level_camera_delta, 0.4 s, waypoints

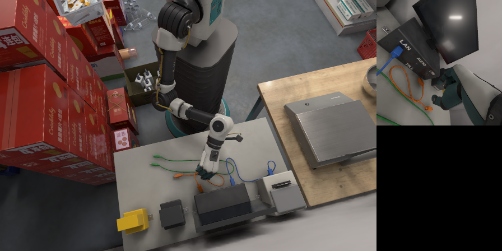R 36 888 143, -45 86 -24, 5 -24 -97, 18, tips 15 24 124, 15 69 126, 6 44 75, -10 41 66, -22 39 59. Base. Camera 1844, -2 93 37, 100 3 0

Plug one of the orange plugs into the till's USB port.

R497504493484530463500t500500500i500500500m500500500r500500500l500500500 B500500500
